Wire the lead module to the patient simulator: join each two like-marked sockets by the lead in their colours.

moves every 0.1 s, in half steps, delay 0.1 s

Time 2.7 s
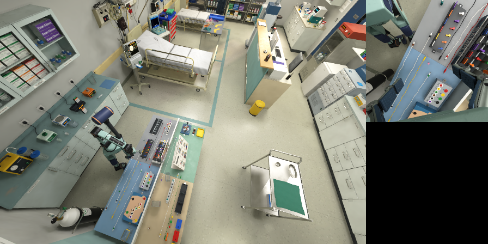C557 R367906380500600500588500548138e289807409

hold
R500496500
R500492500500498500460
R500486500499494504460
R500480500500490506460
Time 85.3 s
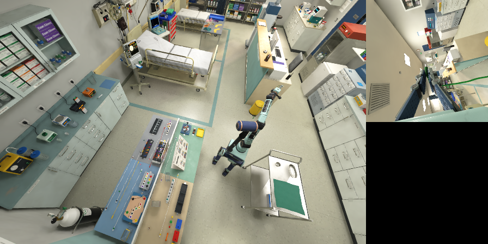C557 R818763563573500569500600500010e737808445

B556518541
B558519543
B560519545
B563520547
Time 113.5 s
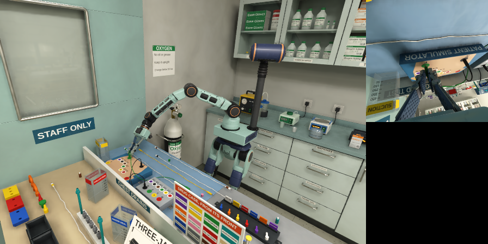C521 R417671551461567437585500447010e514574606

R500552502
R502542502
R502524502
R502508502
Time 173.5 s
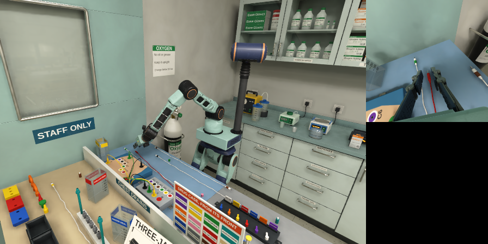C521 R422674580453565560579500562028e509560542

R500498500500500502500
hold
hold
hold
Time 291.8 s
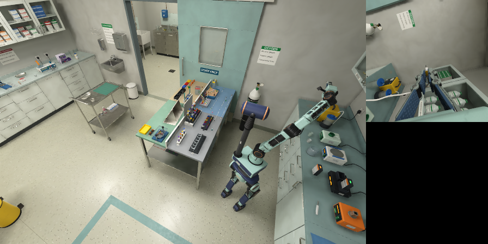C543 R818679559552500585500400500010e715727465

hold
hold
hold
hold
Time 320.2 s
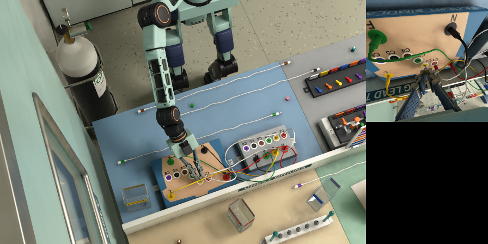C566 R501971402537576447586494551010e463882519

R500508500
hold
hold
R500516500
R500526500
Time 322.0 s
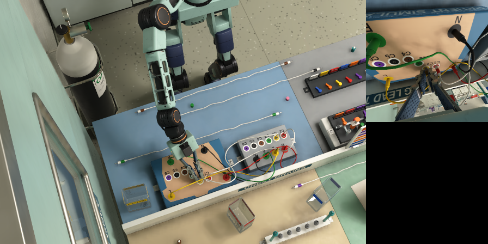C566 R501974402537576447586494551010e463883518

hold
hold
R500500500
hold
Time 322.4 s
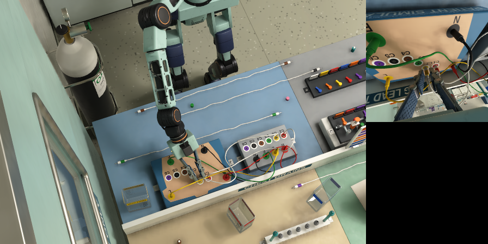C566 R501974402537576447586494551019e463883519

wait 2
R498496504
R495488507500498500500
R492478512501496502500
R488470517504494507509
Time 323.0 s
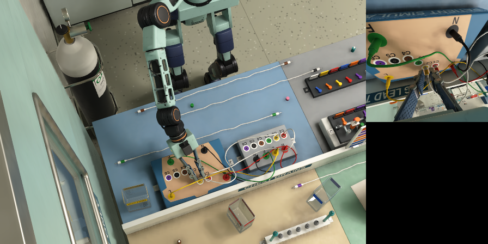C566 R500972403537576447586494551019e462882519

R482458520504492515500
R478452523507488518500
R474448522509484524500
R471446519510482528500
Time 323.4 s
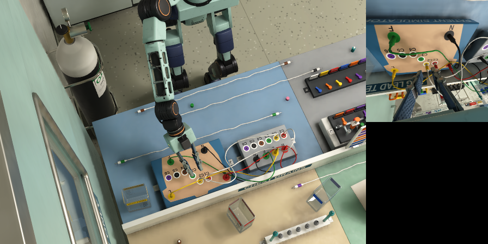C566 R496962408532582453581502558028e465871523

R467446514511482530500
R463450512511482530500
R458456512511480530500
R452466511511480530500
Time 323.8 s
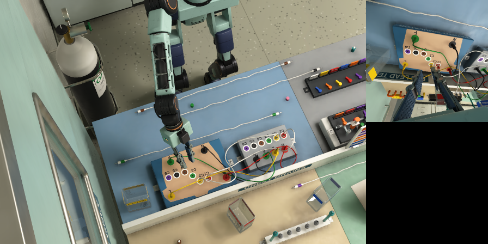C566 R489952411521590462572512568028e470867523

R445476512511480530500
R442488514511480530500
R437494515511480530500
R435498515510480531500
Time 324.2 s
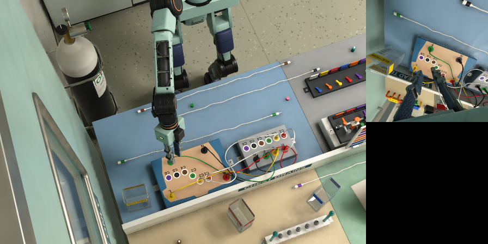C566 R478947414505596471557521580028e474867521

R433500513510480531500
R433500513511482530500
R435502515511482530500
R433502516510480531500
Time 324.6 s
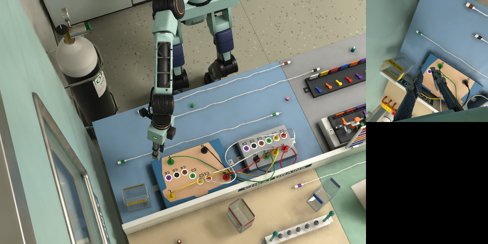C566 R461946417485597479536525590028e477869519

R433498516510480531500e497498503
R433498516510480531500
R436508514511480530500
R442512511511480530500
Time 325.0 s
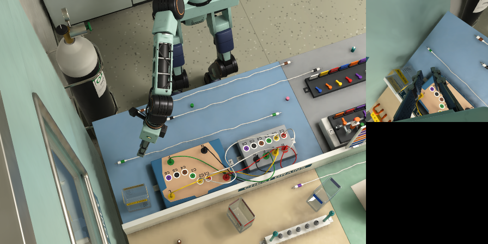C566 R446947420466592482516524596028e476868520

R454524510510482528500
R456534510510482531500
R462546508510480531500
R471552506509480529500
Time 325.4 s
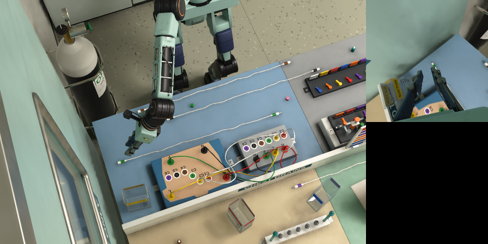C566 R437951423451585483499519598028e478869519

R474556506510480528500
R477556503510482528500
R481558502509484526500
R487554503506484523500
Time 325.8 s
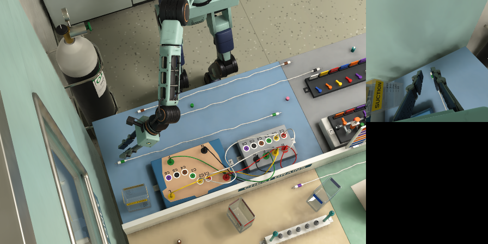C566 R430964424436574481481509598028e482872516

R491546502505486519500
R496536501506490513500
R500526500504496507500
R502514499500498503500
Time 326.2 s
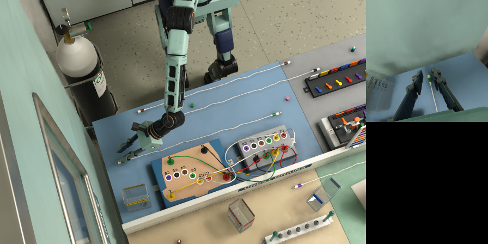C566 R428975424427565477470500595028e487879512

R500506500
hold
hold
hold
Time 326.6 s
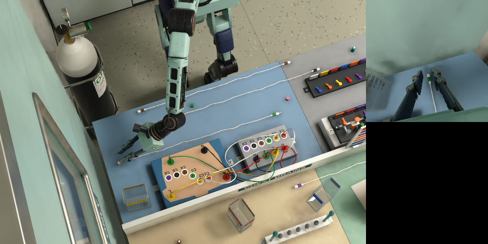C566 R428976424427564477470500595028e487880511

R500510500500500500490
R502522499e493516495
R503534497
R502538499
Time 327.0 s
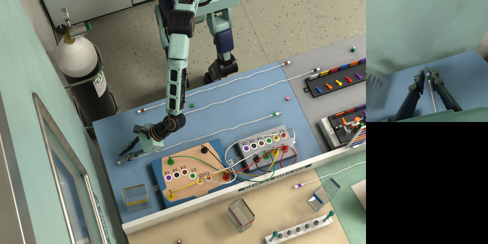C566 R428980424427564477470500595018e486883510

R504540499500498500500
R503532497
R500524500
R500514500
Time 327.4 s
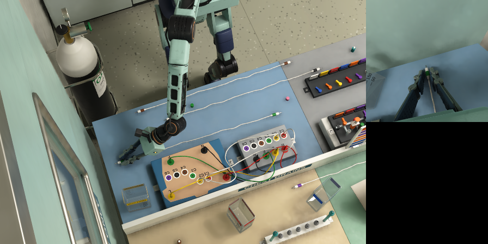C566 R429987424427564476469500595018e487887509

R500508500
hold
R500508500502500499491
R498508501502500499491
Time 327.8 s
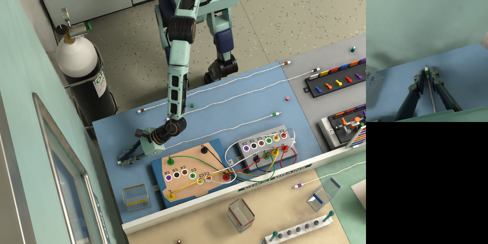C566 R429987424427564476469500595017e487888509

R498508501500500500492
R500508503500500500495
R500508503502500499495
R500508503502500499495
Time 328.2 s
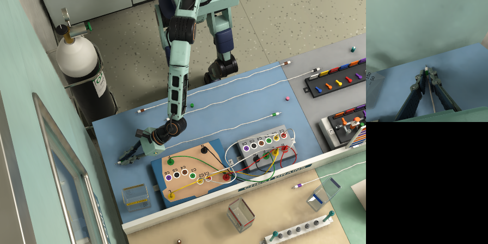C566 R429987423427564476469500595010e487888509

hold
hold
R500504503
R500498503
R503486503499504496500
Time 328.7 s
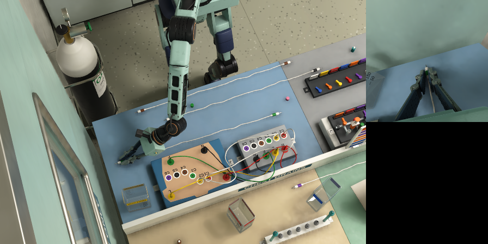C566 R429987423427564476469500595010e487888509

R504474502499506493500
R507464502495508488500
R508460501493510482500
R514460499492514478500
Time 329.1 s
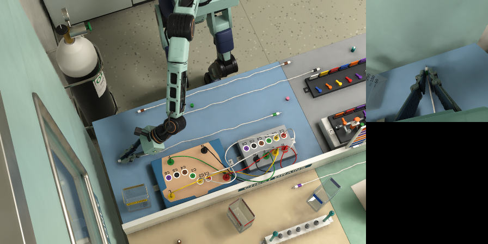C566 R430983424429567478473503596010e486883510

R519464495491518474500
R527468488490518472500
R531470487489518470500
R534474485490518472500
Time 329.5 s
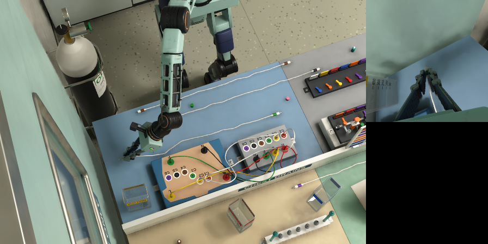C566 R434974423441578481486514598010e481878514

R537476482489520470500
R537478482489520470500
R537476482489520470500
R537476482489518470500
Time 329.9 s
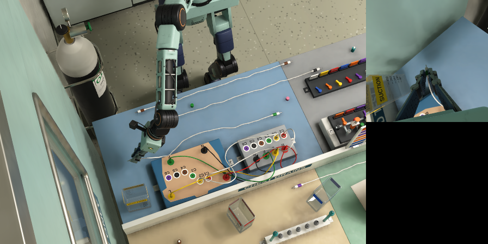C566 R443968419459589481508524597010e477877515

R537476482490518472500
R539476481489520470500
R539476481489520470500
R536476484489518470500
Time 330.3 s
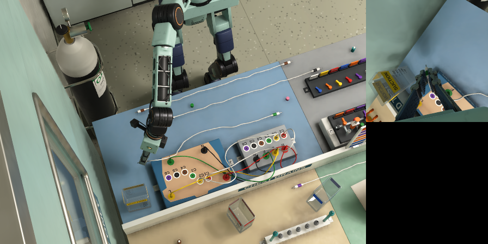C566 R452963415476595479528528592010e474878516

R537476482489518470500
R537476482490518472500
R537476482489520470500
R539476481489520470500
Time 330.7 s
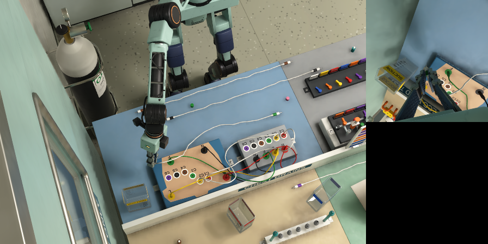C566 R460957411494596473546527584010e471877517

R539474481489518470500
R539474481489518470500
R537474482487518472500
R537474482487520472500
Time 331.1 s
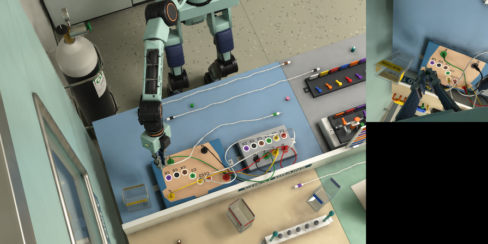C566 R468952407509594466562522575010e469876518

R539474481489520470500
R536476481489518470500e475496513
R537476482489518470500
R539474481490516472500
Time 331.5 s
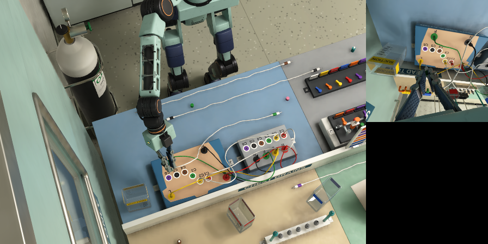C566 R476946403522587456576513563010e465874521

R543474483491514476500
R541486493493512482500
R538498505494510487500
R533520522495506491500
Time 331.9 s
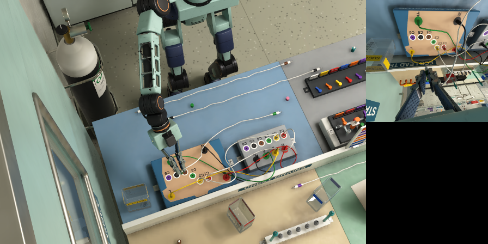C566 R485942400531579447584502554010e463871524

R527540532
R519560536
R512572534
R511576522
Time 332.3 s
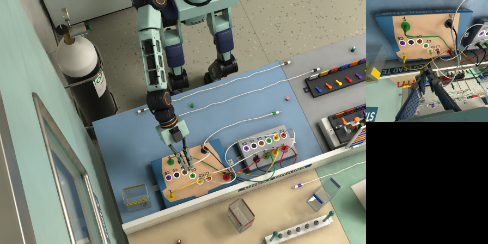C566 R491950406533576444586500551010e460867528

R509572508
R507558499
R506542495
R503526495
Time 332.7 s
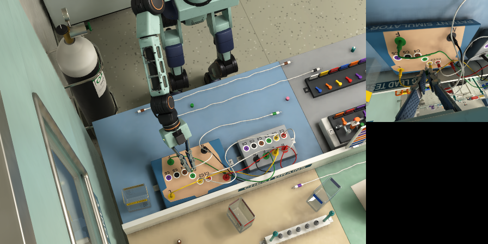C566 R493965409533576445586500551010e458873526

R502514496
hold
hold
hold
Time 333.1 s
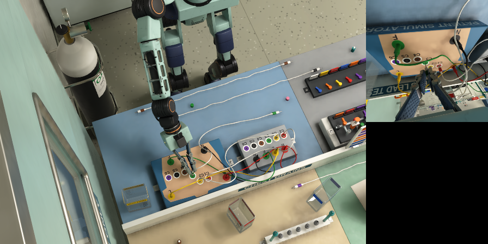C566 R494969408533577445586500551010e458875524

hold
hold
hold
hold
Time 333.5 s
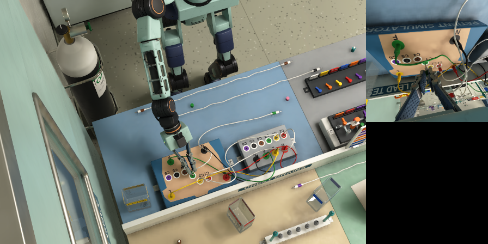C566 R493969408533577445586500551010e458875524

hold
R500504500497500497500
R500508500496500495500
R500512500
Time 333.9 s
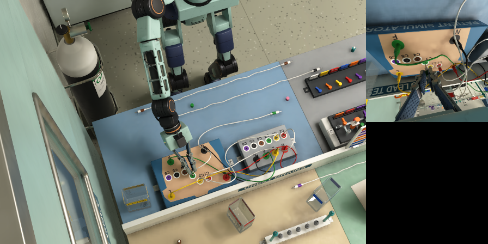C566 R494969408534576444586500551010e457876525

R500514500499500498500
R500514500
R500510500
R500508500
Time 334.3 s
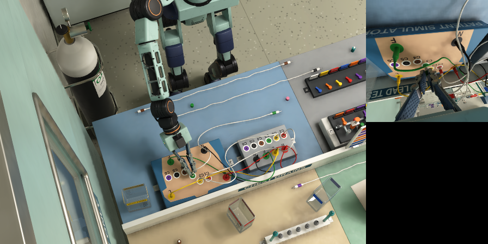C566 R493971408535574443586499551010e456878525

hold
hold
hold
R500516500
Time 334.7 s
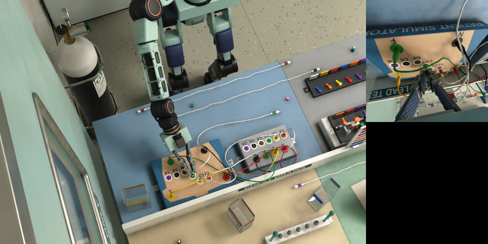C566 R493972408535574443586499551010e455878525

R500526500
R500540500
R501550502
R500550503
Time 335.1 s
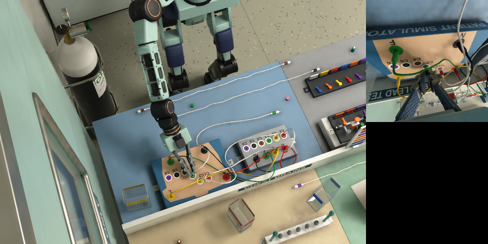C566 R494973408535573442586500551010e455880524

R501540502
R501522502
R501506502
R501498502
